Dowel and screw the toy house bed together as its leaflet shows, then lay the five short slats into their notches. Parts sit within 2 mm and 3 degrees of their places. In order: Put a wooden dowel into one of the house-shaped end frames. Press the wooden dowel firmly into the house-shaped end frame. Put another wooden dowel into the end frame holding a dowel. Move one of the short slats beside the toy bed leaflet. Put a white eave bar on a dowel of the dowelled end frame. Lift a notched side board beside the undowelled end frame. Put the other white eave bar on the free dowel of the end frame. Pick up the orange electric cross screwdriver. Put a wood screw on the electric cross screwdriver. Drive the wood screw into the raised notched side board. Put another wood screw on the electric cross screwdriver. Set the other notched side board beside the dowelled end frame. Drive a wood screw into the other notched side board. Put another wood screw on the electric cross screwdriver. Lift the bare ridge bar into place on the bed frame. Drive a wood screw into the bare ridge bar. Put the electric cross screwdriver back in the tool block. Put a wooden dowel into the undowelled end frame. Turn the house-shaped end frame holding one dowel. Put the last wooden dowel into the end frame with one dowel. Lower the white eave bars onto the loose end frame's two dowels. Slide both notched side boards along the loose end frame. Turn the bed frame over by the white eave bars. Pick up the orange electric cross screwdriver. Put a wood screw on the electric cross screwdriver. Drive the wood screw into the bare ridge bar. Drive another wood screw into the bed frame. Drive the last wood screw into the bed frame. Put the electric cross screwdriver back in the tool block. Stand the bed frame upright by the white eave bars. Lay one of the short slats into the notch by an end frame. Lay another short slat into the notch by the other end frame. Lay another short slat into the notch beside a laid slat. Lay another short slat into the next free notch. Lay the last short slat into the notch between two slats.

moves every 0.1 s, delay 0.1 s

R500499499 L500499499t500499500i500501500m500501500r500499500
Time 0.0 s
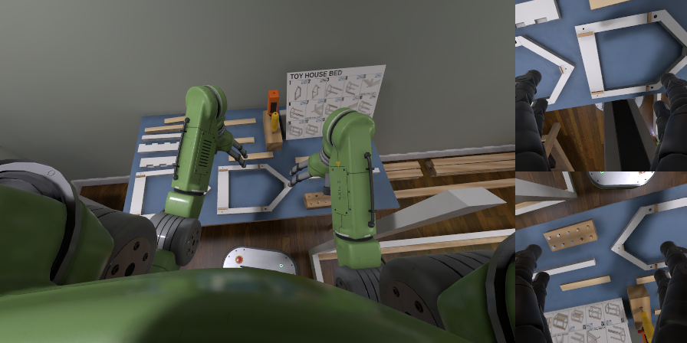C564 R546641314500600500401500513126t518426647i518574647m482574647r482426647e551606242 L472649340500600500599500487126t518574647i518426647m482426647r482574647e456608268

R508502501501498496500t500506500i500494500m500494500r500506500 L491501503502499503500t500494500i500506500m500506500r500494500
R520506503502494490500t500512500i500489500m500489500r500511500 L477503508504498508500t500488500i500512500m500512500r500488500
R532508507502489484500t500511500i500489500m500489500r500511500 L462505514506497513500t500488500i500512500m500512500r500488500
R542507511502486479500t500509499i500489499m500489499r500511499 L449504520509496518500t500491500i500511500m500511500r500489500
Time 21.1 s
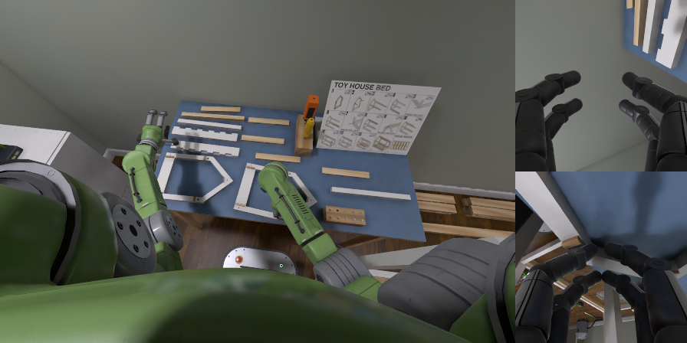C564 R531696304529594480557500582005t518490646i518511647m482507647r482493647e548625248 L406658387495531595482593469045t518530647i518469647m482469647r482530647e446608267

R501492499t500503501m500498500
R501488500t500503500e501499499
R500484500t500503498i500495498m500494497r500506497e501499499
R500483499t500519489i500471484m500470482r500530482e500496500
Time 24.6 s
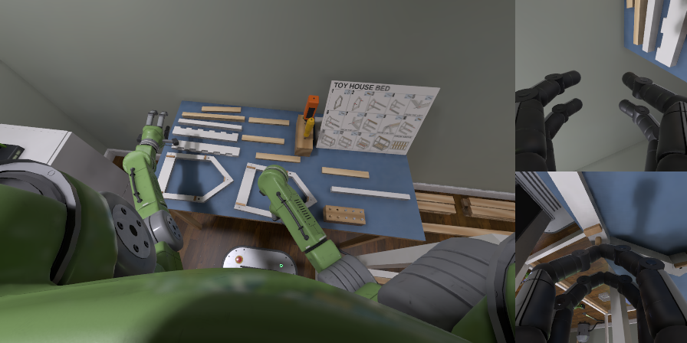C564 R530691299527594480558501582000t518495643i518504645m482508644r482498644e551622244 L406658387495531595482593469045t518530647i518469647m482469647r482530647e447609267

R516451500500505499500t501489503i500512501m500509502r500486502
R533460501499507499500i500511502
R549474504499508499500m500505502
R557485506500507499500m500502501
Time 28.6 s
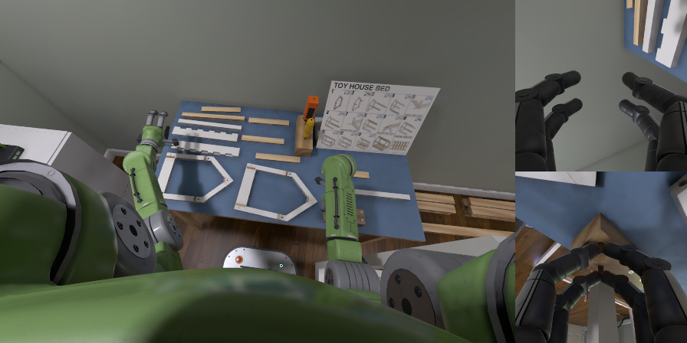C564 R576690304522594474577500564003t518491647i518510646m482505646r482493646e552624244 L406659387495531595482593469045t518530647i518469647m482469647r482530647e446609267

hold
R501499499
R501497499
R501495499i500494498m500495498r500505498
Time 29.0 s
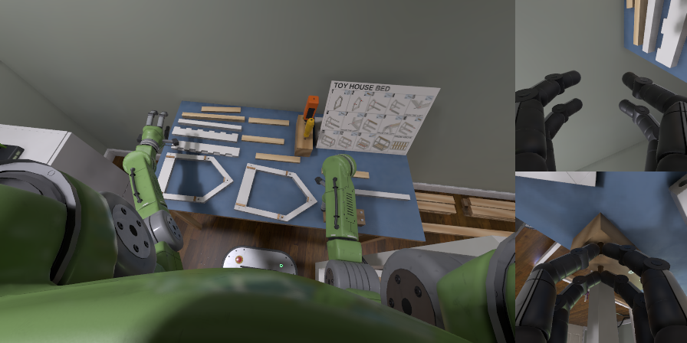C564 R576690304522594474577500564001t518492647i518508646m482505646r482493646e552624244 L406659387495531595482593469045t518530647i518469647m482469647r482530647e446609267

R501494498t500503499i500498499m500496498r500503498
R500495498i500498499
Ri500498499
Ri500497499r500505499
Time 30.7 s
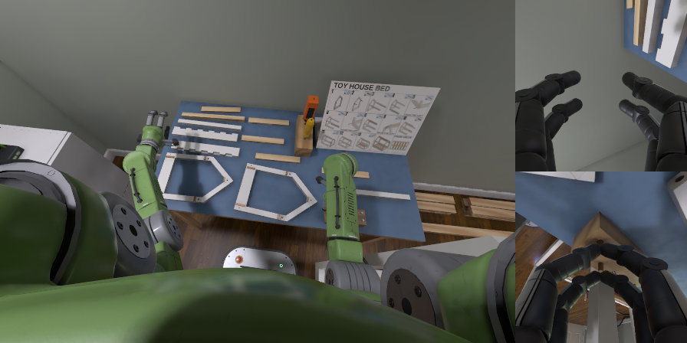C564 R576688304522594474577500564000t518493646i518507646m482506646r482492646e552624244 L406658387495531595482593469045t518530647i518469647m482469647r482530647e446609267

Rt500490501i500510501m500511501r500491501
Rm500509501
Rt500497500m500504500r500497500
Rr500499500
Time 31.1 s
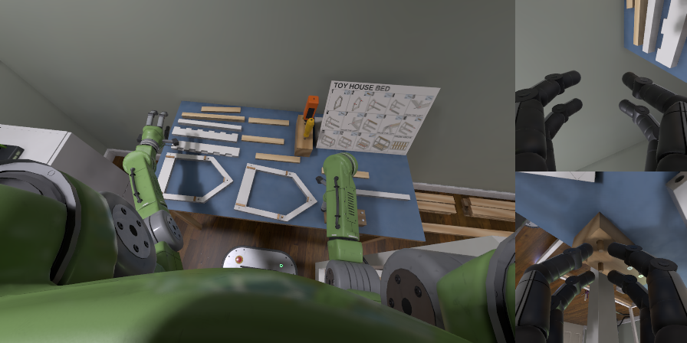C564 R576688304522594474577500564016t518484647i518516647m482516647r482484647e552624244 L406659387495531595482593469045t518530647i518469647m482469647r482530647e446609267

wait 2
R500494499499500500500
R500489499
hold
R500497499
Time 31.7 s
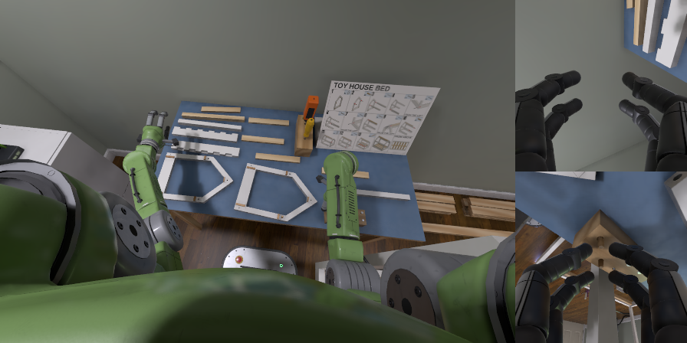C564 R576686304522594473577500564017t518483646i518517647m482516646r482484646e552622244 L406659387495531595482593469045t518530647i518469647m482469647r482530647e446609267

hold
hold
R503504497
R505508495501500500500
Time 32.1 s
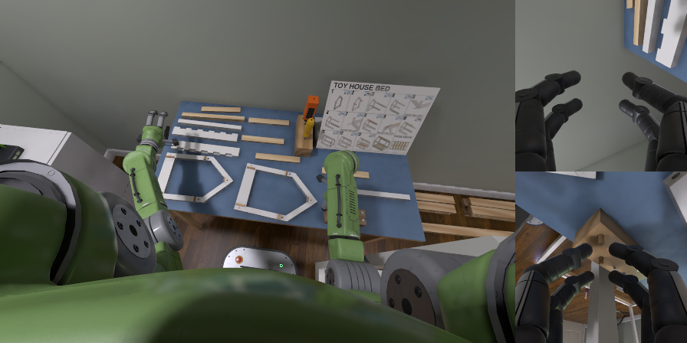C564 R576686304522594473577500564017t518483646i518517647m482516646r482484646e552623244 L406658387495531595482593469045t518530647i518469647m482469647r482530647e446609267

R503509496
R501509497
R500507499
R500505499
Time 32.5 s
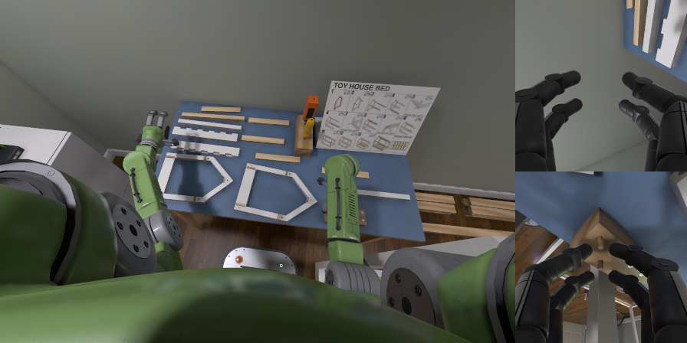C564 R577689303522594474577500564017t518483646i518517647m482516646r482484646e552624243 L406658387495531595482593469045t518530647i518469647m482469647r482530647e446609267

hold
R500501499
hold
hold
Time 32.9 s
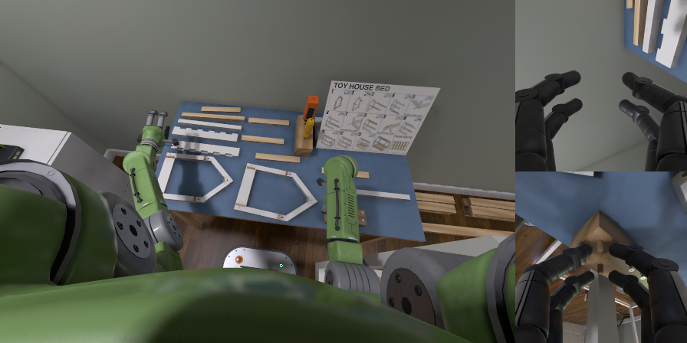C564 R577690303522594474577500564017t518483646i518516646m482516646r482484646e552624243 L406659387495531595482593469045t518530647i518469647m482469647r482530647e446609267

R500500499
R501500499t500502500i500498500m500498500r500502500
Rt500505500i500495500m500496500r500505500
R500501499
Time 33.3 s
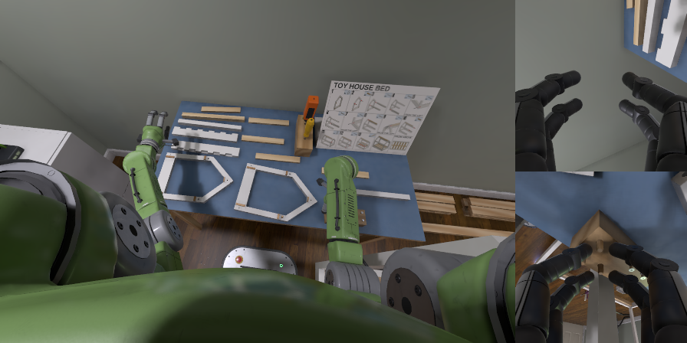C564 R577690303522594474577500564015t518484646i518516646m482516646r482484647e552624243 L406659387495531595482593469045t518530647i518469647m482469647r482530647e446609267

R500502499t500505500i500495500m500496500r500505500
Rt500505500i500495500m500496500r500505500
Ri500495500m500496500r500505500
Ri500495500m500496500r500505500
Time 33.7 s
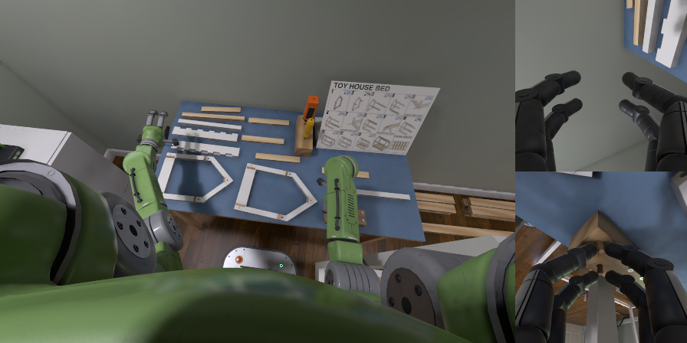C564 R577690303522594474577500564006t518490647i518511647m482511646r482490647e552624244 L406659387495531595482593469045t518530647i518469647m482469647r482530647e446609267

R500502498t500499500i500500499m500496500r500505500
R500500498i500500499m500496500
R500498498t500502499i500497499m500499500r500502499
R500495499t500506498i500491497m500494497r500506497
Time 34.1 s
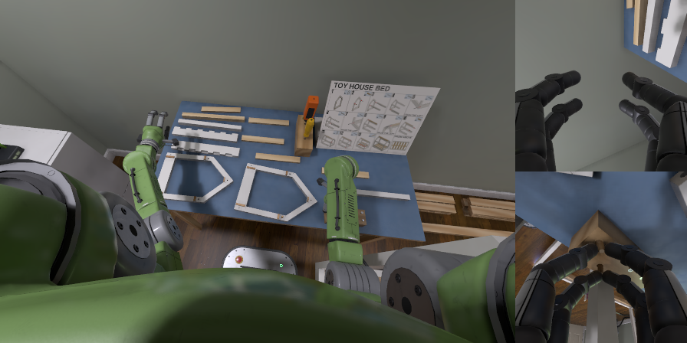C564 R577690303522594474577500564006t518489647i518512646m482508647r482494647e552624243 L406658387495531595482593469045t518530647i518469647m482469647r482530647e446609267

R500493499
Rt500505498i500494498m500496498r500504498
Rr500504498
hold
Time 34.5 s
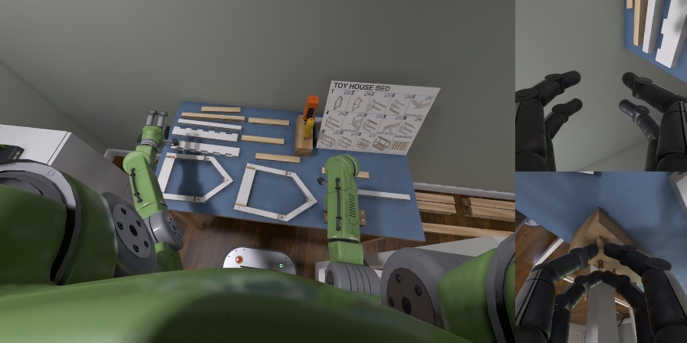C564 R577688303522594474577500564004t518491647i518510646m482507646r482495646e552623243 L406658387495531595482593469045t518530647i518469647m482469647r482530647e446609267

Ri500494498
hold
hold
hold
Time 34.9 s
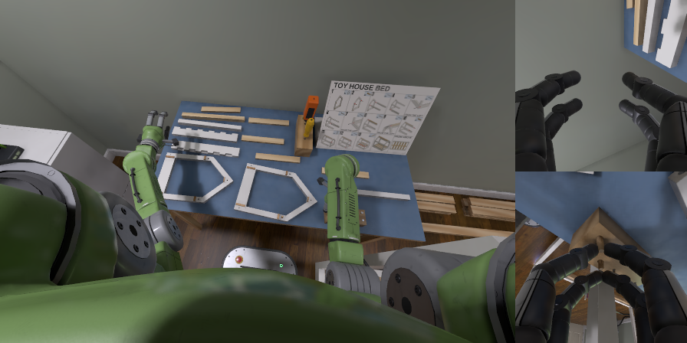C564 R577689303522594474577500564004t518491647i518510647m482507646r482495646e552623243 L406659387495531595482593469045t518530647i518469647m482469647r482530647e446609267

hold
hold
hold
hold
R501502499
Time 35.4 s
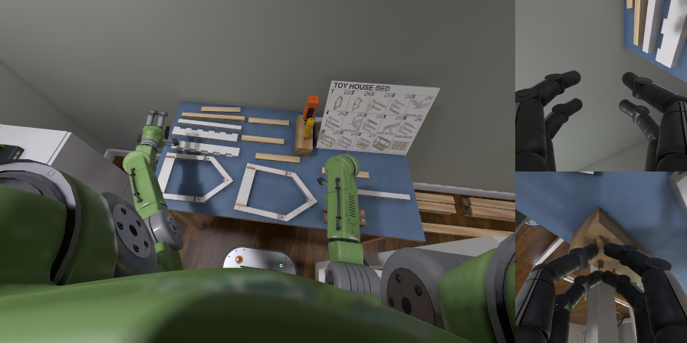C564 R577689303522594474577500564004t518491647i518510647m482507646r482495646e552623243 L406659387495531595482593469045t518530647i518469647m482469647r482530647e446609267

R501504499t500503499i500495498m500497499r500503499
R500504499t500501500i500498500m500499500r500501500
R500502499t500499500i500501500m500501500r500499500
Rt500499500m500501500r500499500
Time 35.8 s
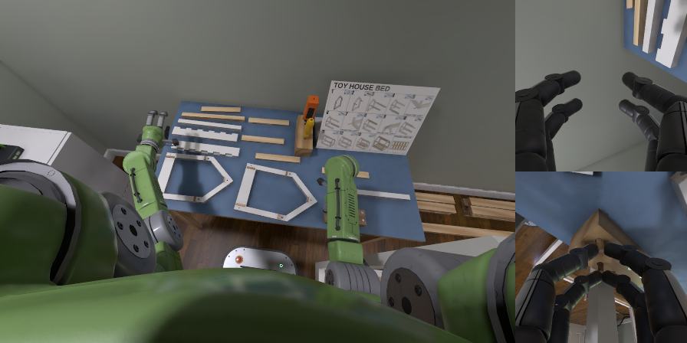C564 R577690303522594474577500564005t518490647i518511647m482508647r482494647e552624243 L406659387495531595482593469045t518530647i518469647m482469647r482530647e446609267

Rt500498500i500502500m500502500r500498500
Rt500498500i500503500m500503500r500497500
R500500499t500495500i500506500m500507500r500492500
Ri500504500r500492500
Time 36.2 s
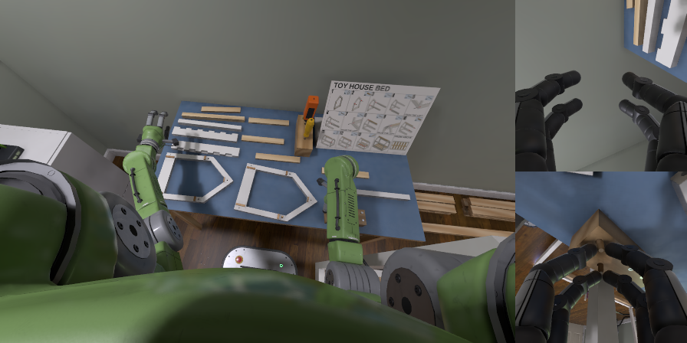C564 R577690303522594474577500564009t518488647i518513647m482510646r482492647e552624243 L406659387495531595482593469045t518530647i518469647m482469647r482530647e446609267

Rm500505500r500493500
Rm500503500
hold
hold
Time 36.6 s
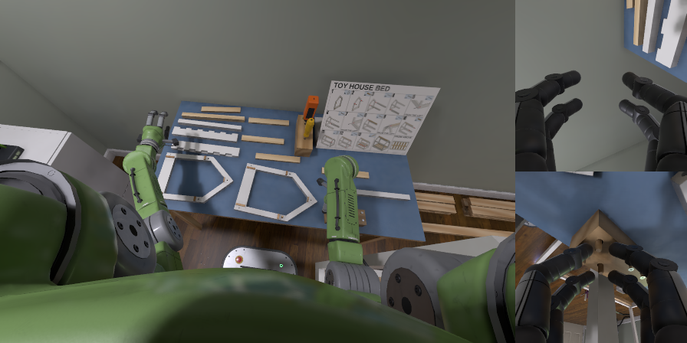C564 R577690303522594474577500564016t518484647i518516647m482516646r482484647e552624243 L406659387495531595482593469045t518530647i518469647m482469647r482530647e446609267

R500500500
R499500500t500504500i500496500m500497500r500503500
R499501500499499500500t500506500i500494500m500495500r500505500
Rt500506500r500505500
R500501499500500500500t500506500i500494500m500495500r500505500
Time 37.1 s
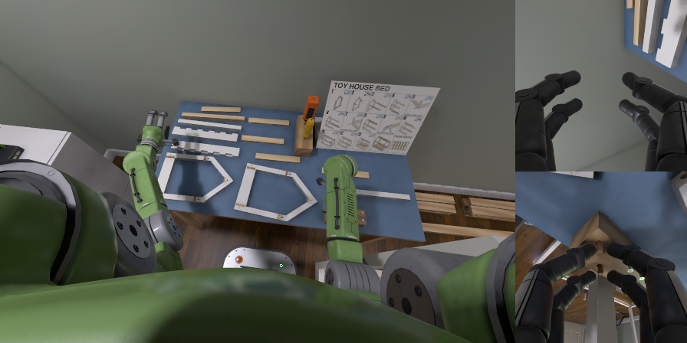C564 R577690304522594473576500564008t518489647i518512647m482513647r482487647e552624244 L406659387495531595482593469045t518530647i518469647m482469647r482530647e446609267

Rt500506500i500494500m500495500r500505500
R500502498t500501499i500497499m500495500r500505500
Ri500499499m500495500r500505500
Rt500504498i500496498m500499499r500501499
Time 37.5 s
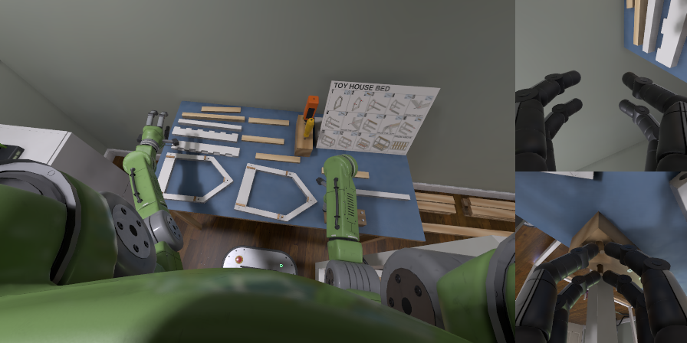C564 R577690304522594474577500564006t518490647i518511647m482508647r482493647e552624244 L406659387495531595482593469045t518530647i518469647m482469647r482530647e446609267

R500500498t500508497i500491497m500495497r500505497
R500497498t500510497i500489496m500494496r500507496
R500495499t500508497
R500494499t500506498i500492497m500497499r500503499
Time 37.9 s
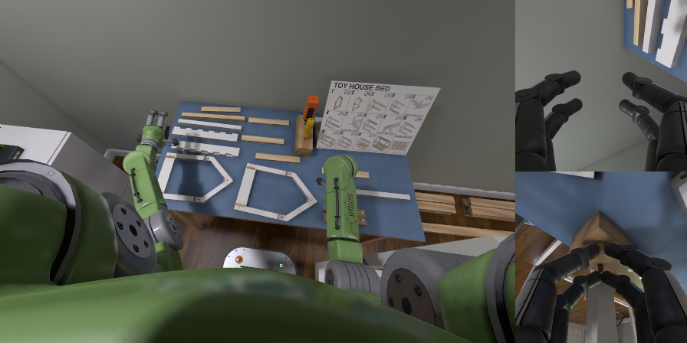C564 R577689303522594473577500564003t518492647i518511647m482506645r482494645e552624244 L406658387495531595482593469045t518530647i518469647m482469647r482530647e446609267

R501495499t500505498
hold
R500500499
hold
